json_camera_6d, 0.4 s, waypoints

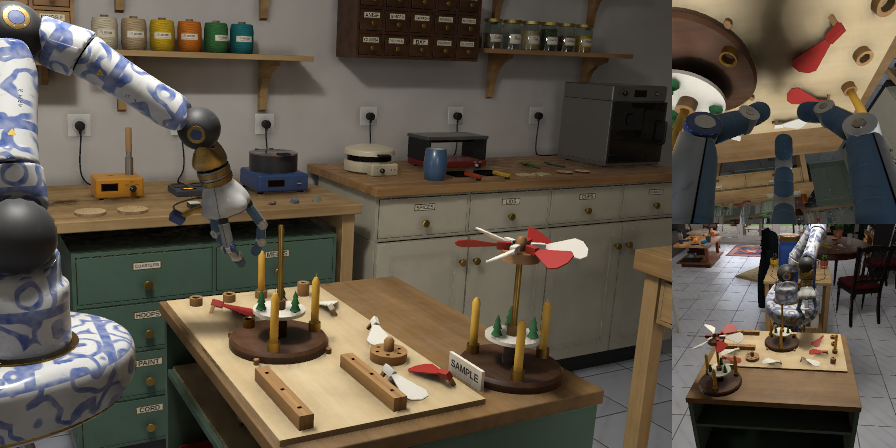R -173 55 1412, 25 87 42, 10 -45 89, 30, tips 0 -23 147, 20 11 147, -20 11 146. Base. Camera 519, 4 -97 -22
{"arm": {"position": [-0.173, 0.055, 1.412], "rotation": [-0.963, 0.177, 0.203, 0.104, -0.452, 0.886], "gripper": 0.030, "thumb": [0.000, -0.023, 0.147], "index": [0.020, 0.011, 0.147], "middle": [-0.020, 0.011, 0.146]}, "base": [0.000, 0.000, 0.000]}

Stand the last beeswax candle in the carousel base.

{"arm": {"position": [-0.169, 0.027, 1.546], "rotation": [-0.829, -0.150, 0.539, 0.519, -0.566, 0.641], "gripper": 0.030, "thumb": [0.000, -0.022, 0.147], "index": [0.020, 0.011, 0.147], "middle": [-0.020, 0.011, 0.146]}, "base": [0.000, 0.000, 0.000]}
